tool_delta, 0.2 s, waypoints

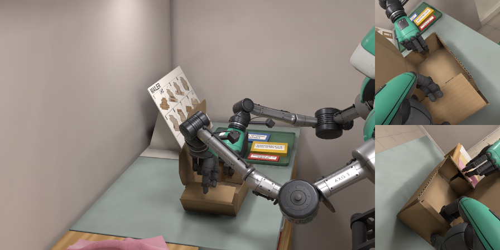R 133 693 1652, -20 98 -2, -25 -7 -97, 3, tips 15 41 121, 22 59 124, 5 59 123, -10 44 56, -22 42 51. L 53 635 1411, -3 99 -10, -30 -10 -95, 43, tips 15 -18 124, 24 -75 125, 6 -76 125, -10 -41 67, -21 -39 60. Base. Camera 736, 0 31 95, 100 1 0

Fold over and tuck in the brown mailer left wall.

R502498510500502500497t502527486i499486494m501487493r500499501l501500501 L499499515500500500499t500500500i500500500m500500500r500500500l500500500 B500500500
